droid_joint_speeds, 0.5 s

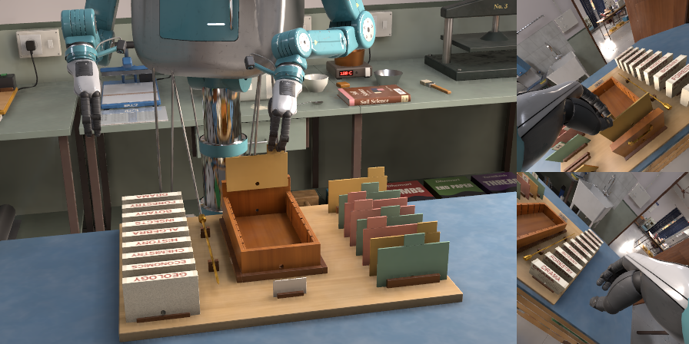R joints 11 12 -23 111 17 -78 -1, 422 -111 242, 0 0 -100, 87 49 0, 25, tips 15 27 125, 21 66 125, 4 67 125. L joints -30 15 -8 131 -9 -64 48, 288 234 190, 9 -18 -98, -91 -41 -1, 0, tips 16 -41 124, 21 -54 124, 3 -53 124. Torso joints 580. Base. Camera 1687 703 690, -88 -32 -36, -33 94 -3

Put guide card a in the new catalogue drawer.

[0.00, 0.00, 0.00, 0.00, 0.00, 0.00, 0.00, 0.74, 0.000, 0.000, 0.000, 0.000, 0.000, 0.000, 0.000, 0.000, 0.000, -0.03, 0.00, 0.00, -0.06, -0.01, 0.11, 0.01, 1.00, 0.000, 0.000, 0.000, 0.000, 0.000, 0.000, 0.000, 0.000, 0.000, 0.000, 0.000, 0.000, 0.000]
